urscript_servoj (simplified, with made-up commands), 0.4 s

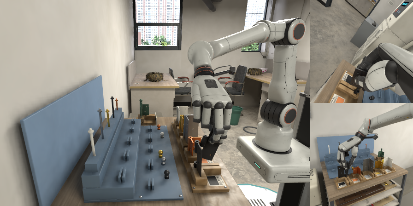R joints -17 1 106 23 77 -111, 470 292 94, 1 9 -100, 0 100 10, 0, tips 23 57 176, 34 75 178, 10 75 178, -15 61 80, -31 60 73. Torso joints 350. Base. Camera 675 801 359, -3 -96 -29, -100 4 0
servoj([-0.3027, 0.0155, 1.8555, 0.4074, 1.3425, -1.9411])
rq_move(255)
set_thumb([0.023, 0.057, 0.176])
set_index([0.034, 0.075, 0.178])
set_middle([0.010, 0.075, 0.178])
set_ring([-0.015, 0.061, 0.080])
set_little([-0.031, 0.060, 0.073])
set_torso([0.350])
set_base([0.000, 0.000, 0.0000])

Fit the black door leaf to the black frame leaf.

servoj([-0.3003, 0.0681, 1.8117, 0.3563, 1.4379, -1.9055])
rq_move(254)
set_thumb([0.023, 0.079, 0.168])
set_index([0.031, 0.063, 0.173])
set_middle([0.008, 0.064, 0.172])
set_ring([-0.014, 0.060, 0.079])
set_little([-0.030, 0.059, 0.073])
